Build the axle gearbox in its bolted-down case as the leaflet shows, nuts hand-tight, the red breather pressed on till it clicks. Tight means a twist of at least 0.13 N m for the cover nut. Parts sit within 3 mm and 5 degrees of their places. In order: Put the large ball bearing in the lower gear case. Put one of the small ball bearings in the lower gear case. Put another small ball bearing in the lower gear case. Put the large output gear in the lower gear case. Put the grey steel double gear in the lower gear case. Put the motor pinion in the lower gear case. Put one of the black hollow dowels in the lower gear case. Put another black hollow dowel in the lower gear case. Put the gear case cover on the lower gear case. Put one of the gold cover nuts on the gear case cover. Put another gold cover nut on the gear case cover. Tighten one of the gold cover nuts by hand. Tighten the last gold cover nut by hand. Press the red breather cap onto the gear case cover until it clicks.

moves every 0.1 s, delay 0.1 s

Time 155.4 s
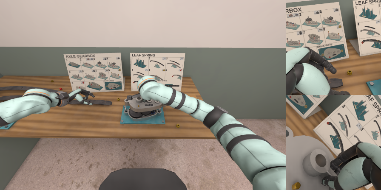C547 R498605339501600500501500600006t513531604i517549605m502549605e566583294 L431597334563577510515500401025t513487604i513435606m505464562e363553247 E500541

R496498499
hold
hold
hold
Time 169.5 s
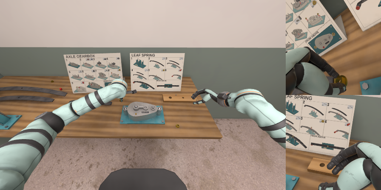C547 R568598330437576514521500598026t512520605i518558605m504559605e623582237 L461622357500600499541499409004t513472604i513448606m505462553e409584293 E500541

L479526532501503500500
L480525531502502500500
L483522527502502500500
L486518521
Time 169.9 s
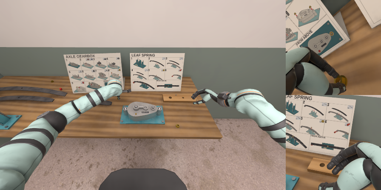C547 R568598330437576514521500598026t512520605i518558605m504559605e623582237 L453634371500600499538499408004t513472604i513448606m505462553e412584294 E500541

L491509512
L496502503
hold
hold
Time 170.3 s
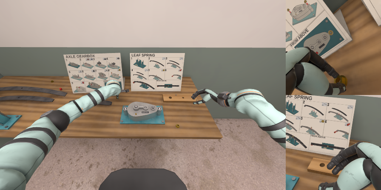C547 R568598330437576514521500598026t512520605i518558605m504559605e623582237 L451636374500600500538500407004t513472604i513448606m505462553e413584294 E500541

L501505498
L502511498
L501511498
L501508498e502499500
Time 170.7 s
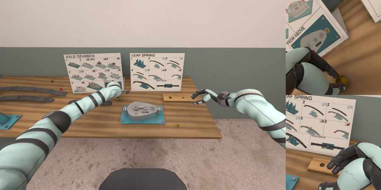C547 R568598330437576514521500598026t512520605i518558605m504559605e623582237 L452640374500600500538500407004t513472604i513448606m505462553e414585294 E500541

L500503498e501498501
L499499499
hold
hold
L499499499500502500500t501493498i501509498
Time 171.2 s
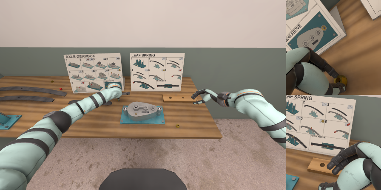C546 R568598330437576514521500598026t512520605i518558605m504559605e623582237 L452642374500600500538500407004t513472604i513448606m505462553e414585294 E500541

L499499499500505500500t500501500i500501500
L499498499500505500500i500499500
L499498499500504499500t500501500i500498500
L499499499t500501500i500498500
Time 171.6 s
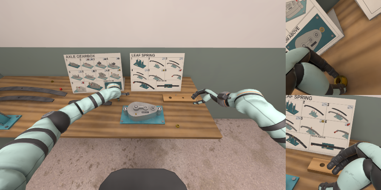C546 R568598330437576514521500598026t512520605i518558605m504559605e623582237 L452642374500600500532500405007t513474605i513446606m505462553e413585294 E500541

L499499499500501500500t500502500i500498500
Lt500506500i500495499m500501503
Lt500504500m500502504
Li500498499m500501506
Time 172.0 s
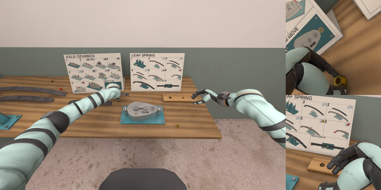C546 R568598330437576514521500598026t512520605i518558605m504559605e623582237 L452642374500600500531500405013t513478605i513442605m505463555e413585294 E500541

Ri499501501 Lm500500505
Rt500496501i499506502m500496497 Li500501500m500499505
Rt500487502i498516502m500485487 Lm500500502
Rt500477500i496524499m501479472 Lm500500502
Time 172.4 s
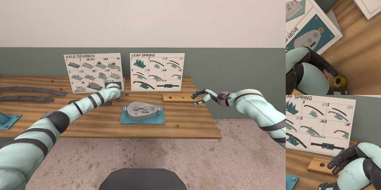C546 R568598330437576514521500598031t512515606i517565607m503553601e623582237 L452642374500600500531500405013t512479605i513442605m505463561e413585294 E500541

Rt501475498i496523497m502484465
Rt501482497i497515497m501494474
Rm500500486
Rt500496499m500499493
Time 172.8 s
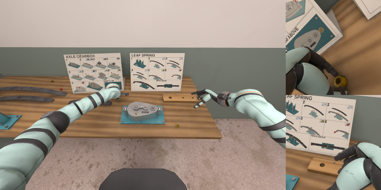C546 R568598330437576514521500598059t513491604i513588604m505538566e623582237 L452642374500600500531500405013t512479605i513442605m505464562e413585294 E500541

hold
R499499499500497499500t500503501i500497501 L500496499
R496504497500488497500t500509501i500491501 L500486498
R494508496500479494500t500512501i500488501 L498475496501501498500
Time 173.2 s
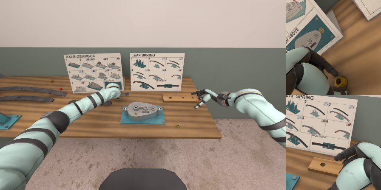C546 R567599330438578508513500599054t513493604i513584606m505536562e623581238 L452639374500600500531500405013t512479605i513442605m505464562e412584294 E500541

R493509496501475492500t500512500i500490500 L493466487503502492500
R492509495501474492500t500510500 L486460477505503486500
R491509494501474492500t500511500i500494499e492504519 L480460465505505482500
R491508494502474493500t500512500i500490500 L477461457505506480500
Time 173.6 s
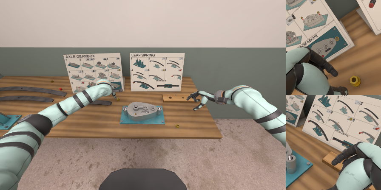C547 R564604327449585486474500597034t513507605i513573606m505536562e622581244 L447624365518598506526501404013t512479605i513442605m505464562e393581285 E500541

R492509494503474493500t500510500i500489500 L476462455505505480500
R493510495504474493500t500503500i500496500 L477463455504505480500e451475450
R492510495505474493500t501516497i501484497m500500498 L478463456504506479500
R492510495505474494500t500502500i500497500m500501500 L479465458503506480500
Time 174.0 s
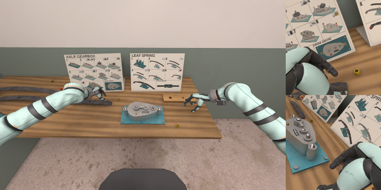C546 R562609325466590474438499578018t513518604i513561605m505536562e619583252 L438607346547588510519501402013t513479605i513442605m505464562e371570263 E500541

R493510494505474495500t500508498i500489498 L481470464503505483500
R493510493506475495500t499495501i499505501 L486478473502503487500
R493510493506475495500m500500501 L493488486500502493500
R493510494507474496500 L499495495500501497500
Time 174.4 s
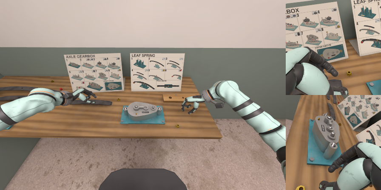C546 R559615323484595472412500548015t513520604i513559605m505537562e615585260 L432598335563577509514501401013t513479605i513442605m505464562e363558249 E500541

R493510495507474497500
R493510493507475498500e488508511
R494510492507475499500e488509509
R493510492508474499500
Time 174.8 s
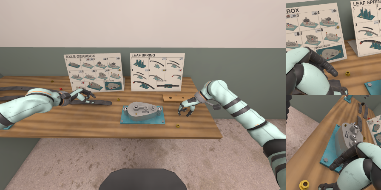C547 R556620320497598479401499510018t512518605i513561606m505537562e610588264 L432597335564577509514501401013t513479605i513442605m505464562e363557248 E500541

R493510492508474500500
R494510492507475501500
R494510492507475501500
R495510493507475502500
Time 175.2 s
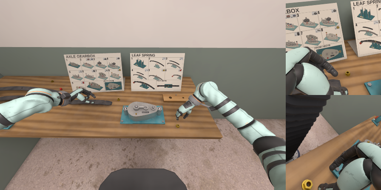C546 R553625318502600491404500471018t512518605i513561606m505537562e606590267 L432597335564577509514501401013t513479605i513442605m505464562e363557248 E500541

R495511493507474503500
R495509493506477503500
R497505495503487502500
R500500498501496501500
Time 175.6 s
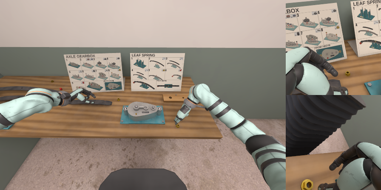C546 R551629316500600500418500443018t512518605i513561606m505537562e603592269 L432597335564576509514500401013t513479605i513442605m505464562e363557248 E500541

hold
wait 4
R501499499 L501498499
hold
hold
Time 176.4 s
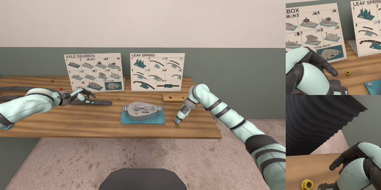C546 R551629316500600500418500442018t512518605i513561606m505537562e603592269 L432597335564577509514501401013t513479605i513442605m505464562e363557248 E500541

R501500500t500501500i500499500
R504508500500497500500
R506516500500495499500e492509499
R504520500501496499500i500499500
R502520500501498500500
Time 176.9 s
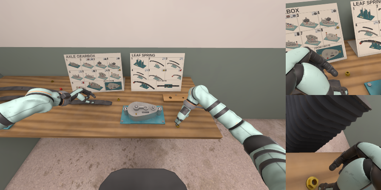C546 R553635316500600500421500439017t512519605i513560606m505537562e600595268 L432597335564577509514500401013t513479605i513442605m505464562e363557248 E500541

R501516499
R501512499
R500506499
hold
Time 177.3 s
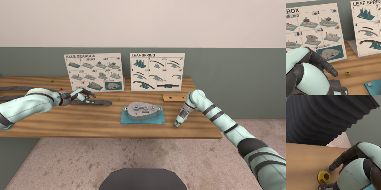C546 R553642316500600500422500438017t512519605i513560606m505537562e598598267 L432597335564577509514501401013t513479605i513442605m505464562e363557248 E500541

hold
hold
Rt500506500i500494500
hold
Ri500494500
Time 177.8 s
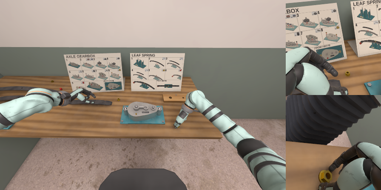C546 R553642316500600500422500438011t512523605i513556606m505537562e598598267 L432597335564576509514500401013t513479605i513442605m505464562e363557248 E500541

R501499499t500505500i500494500
Rt500505500i500494500
Rt500503500i500498500
Rt501506498i501493497m500500499
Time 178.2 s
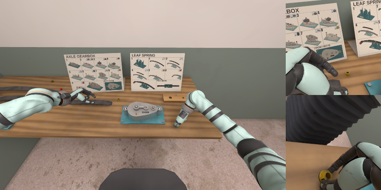C546 R553642316500600500422500438007t512525605i513552606m505537562e598598267 L432597335564576509514501401013t513479605i513442605m505464562e363557248 E500541

Rt501511496i502488495m500500497
Rt502515495i503484494
Rt502515495m500500497
Rm500500497
Rt502515495
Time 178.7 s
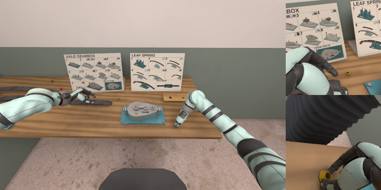C546 R553642316500600500422500438005t513526604i514550605m505537559e598598267 L432597335564576509514500401013t513479605i513442605m505464562e363557248 E500541

Rm500500497
hold
hold
R500491499m500500498
R498482501500498500500
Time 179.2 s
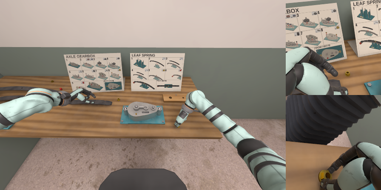C546 R553642316500600500422500438005t513526604i514551605m505537556e599597267 L432597335564576509514500401013t513479605i513442605m505464562e363557248 E500541

R489474508500494500500
R479469515500490500500m500501498
R471468520500488500500 L500499500
R466468524500487500500
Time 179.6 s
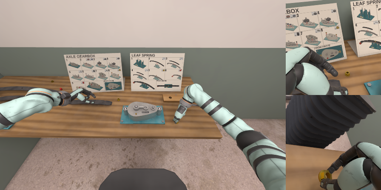C546 R547630322500600501429501430005t513526604i514551605m505538554e594589279 L432597335564577509514501401013t513479605i513442605m505464562e363558249 E500541

R464469526500487500500
R464473526500487500500
R467482523500489500500
R473492519501491500500
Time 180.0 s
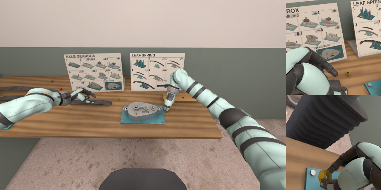C547 R532619334501600499444500417005t513527604i514551605m505538553e577577295 L433597335564577509514500401013t513479605i513442605m505464562e363558248 E500541

R484497510501494501500
R496499502
hold
hold
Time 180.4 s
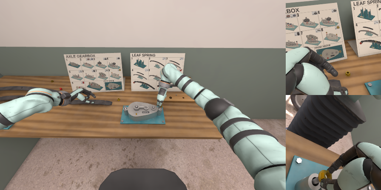C547 R526618338500600500450500413005t513527604i514551605m505538553e571575297 L433598335564576509514500401013t513479605i513442605m505464562e364557248 E500541

hold
hold
R500499500
R501500500
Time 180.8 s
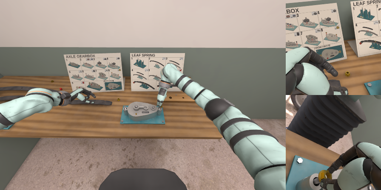C547 R526618338500600500450500413005t513527604i514551605m505538553e570575297 L432597335564576509514500401013t513479605i513442605m505464562e363557248 E500541

R502501500
R502502499
R501503498
R501504499
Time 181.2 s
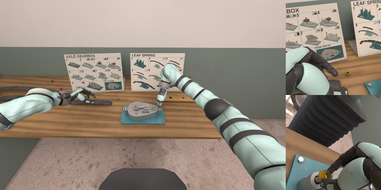C547 R526619338500600500450500413005t513527604i514551605m505538553e570576297 L433597335564576509514500401013t513479605i513442605m505464562e363557248 E500541

R501505499
R501505498
R502507499
R501506500e494506498
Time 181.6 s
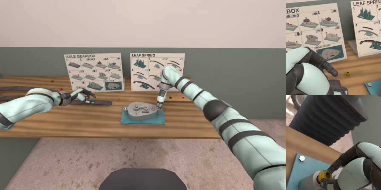C546 R526622338500600500450500413005t513527604i514551605m505538553e569578297 L433597335564576509514501401013t513479605i513442605m505464562e364558249 E500541

Re495504499
hold
R502502500
hold
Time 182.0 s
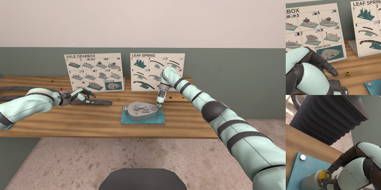C546 R526623339500600500450499413005t513527604i514551605m505538553e568578297 L433597335564576509514501401013t513479605i513442605m505464562e364558249 E500541

Rt502511497i501489497
R502501500t501504499i501496499
R502499500t500499500i500501500
Rt500499500i500501500
R501498499t500498500i500501500
Rt500497500i500501500
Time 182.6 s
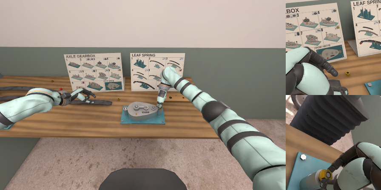C547 R526622338500600500450500413008t513526604i513554606m505538553e569578297 L433597335564576509514500401013t513479605i513442605m505464562e364558248 E500541

R501497499t500494500i500505499m500500501
Rt500496500i500506499m500501503
Rt500497500i499504499m500498506
Ri499501500m500498506
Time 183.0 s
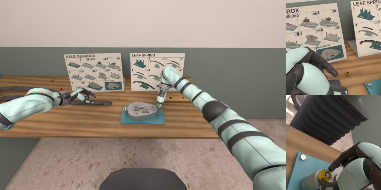C547 R526622338500600500450500413015t513521604i513559605m505538556e569578297 L433597335564576509514500401013t513479605i513442605m505464562e363557248 E500541

Rm500499506
R501497498m500500502
R501488498500502499500m500500502
R502479499500505499500m500500502
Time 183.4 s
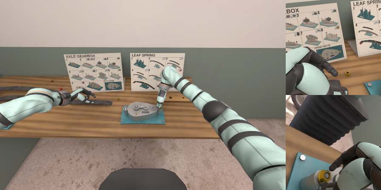C547 R526620338501600500449500414015t513520604i513559605m505536561e570577297 L433597335564576509514500401013t513479605i513442605m505464562e363557248 E500541

R504479498498513498500
R506484498497522496500
R509488498496525495500
R511490498495526496500
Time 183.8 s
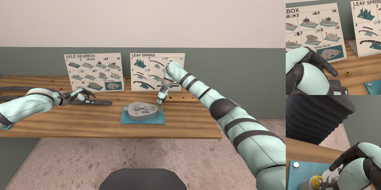C547 R528613338506600495427501432015t513520604i513559605m505536562e577574296 L433597335564576509514500401013t513479605i513442605m505464562e363557248 E500541

R513492498495526497500
R514493498494526497500
R515493497494526498500
R516493498494525498500e521504488
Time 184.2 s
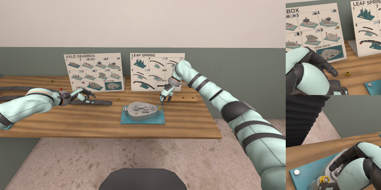C547 R534610337506599484406500466015t513520604i513559605m505536562e587575291 L432597335564576509514500401013t513479605i513442605m505464562e363557248 E500541

R516494498494525499500
R515493497494526500500
R516493497494526500500
R516494497493526500500
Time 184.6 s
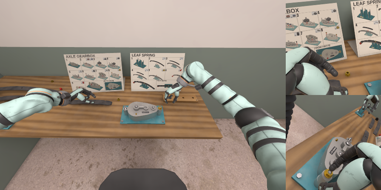C547 R540607336499597474400500505015t513520604i513559605m505536562e597576285 L432597335564576509514500401013t513479605i513442605m505464562e363557248 E500541

R516494497493525501500
R516494497494525502500
R516494497494526503500
R517493497494526503500
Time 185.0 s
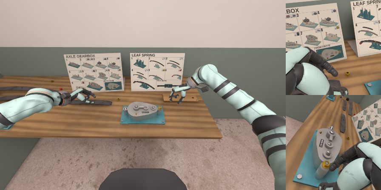C547 R547605335485593468410500544015t513520604i513559605m505536562e607576276 L432597335564576509514500401013t513479605i513442605m505464562e363557248 E500541

R517494497495525503500
R516494496495525504500
R516494496495526505500
R516494496496526505500
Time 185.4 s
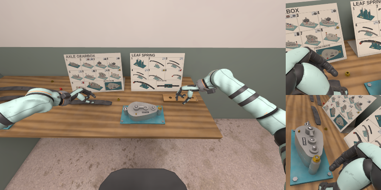C546 R553603333467589470434500575015t513520604i513559605m505536562e616574265 L432597335564576509514501401013t513479605i513442605m505464562e363558248 E500541

R516494496497525506500e517498472
R516494495497525506500e515497473
R516494495497526506500
R516494495498526506500
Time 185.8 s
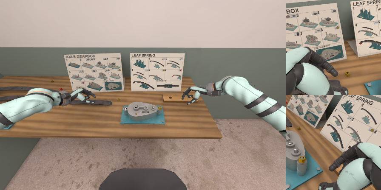C546 R560600332449585483468500595015t513520604i513559605m505536562e623571253 L432597335564576509514501401013t513479605i513442605m505464562e363558249 E500541

R516494495499526506500
R515494495499526506500
R514494495500525507500
R514495495500523506500
